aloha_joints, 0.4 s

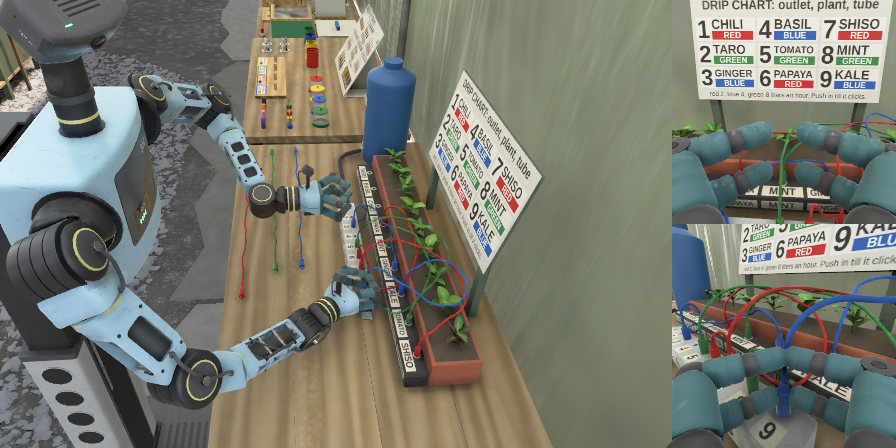R joints 25 10 -61 62 47 22 71, 565 74 82, 77 64 0, 64 -77 3, 0, tips 19 -5 108, 19 6 108, -19 11 108, -19 -11 108. L joints 41 60 -86 119 131 70 22, 534 227 214, 100 5 0, 5 -100 0, 16, tips 19 16 109, 19 -16 109, -19 -17 109, -19 17 109. Torso joints 789. Base. Camera 375 -743 926, 9 77 -63, 100 -9 3
[0.722, 1.051, -1.502, 2.072, 2.278, 1.214, 0.384, 0.14, 0.019, 0.016, 0.109, 0.019, -0.016, 0.109, -0.019, -0.017, 0.109, -0.019, 0.017, 0.109, 0.433, 0.177, -1.065, 1.091, 0.826, 0.382, 1.236, 0.00, 0.019, -0.005, 0.108, 0.019, 0.006, 0.108, -0.019, 0.011, 0.108, -0.019, -0.011, 0.108, 0.789, 0.000, 0.000, 0.000]

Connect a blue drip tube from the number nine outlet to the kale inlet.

[0.724, 1.050, -1.501, 2.068, 2.281, 1.210, 0.384, 0.15, 0.019, 0.016, 0.109, 0.019, -0.016, 0.108, -0.019, -0.017, 0.109, -0.019, 0.016, 0.109, 0.450, 0.160, -1.094, 1.032, 0.815, 0.418, 1.269, 0.00, 0.019, 0.004, 0.100, 0.019, -0.009, 0.095, -0.019, -0.004, 0.095, -0.019, 0.004, 0.096, 0.788, 0.000, 0.000, 0.000]
